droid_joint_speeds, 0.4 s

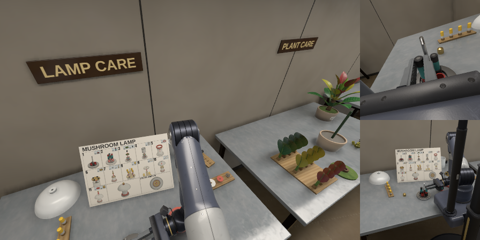R joints 11 71 125 81 81 -15, 273 179 95, 1 99 -11, 100 -1 0, 17. Torso joints 512. Base. Head -25 34. Camera 22 116 776, 75 -35 -56, -42 -91 0

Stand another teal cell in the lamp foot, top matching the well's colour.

[0.01, 0.02, -0.01, -0.01, 0.00, -0.01, 1.00, 0.000, 0.000, 0.000, 0.000, 0.00, 0.00]
